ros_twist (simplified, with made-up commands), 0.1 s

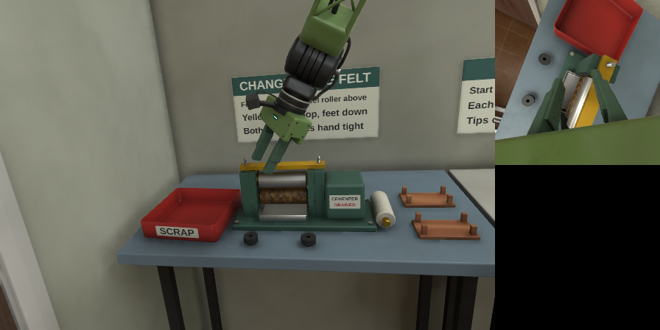R 942 191 147, 25 42 -87, 95 8 31, 43. Base. Camera 246 452 411, 90 -30 -33, -34 -93 -9

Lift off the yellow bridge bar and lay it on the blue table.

twist: {linear: {x: 0.071, y: -0.081, z: 0.052}, angular: {x: 0.87, y: 0.42, z: -1.18}}
gripper: {position: 0.043}
cmd_vel: {linear: {x: 0.000, y: 0.000}, angular: {z: 0.00}}
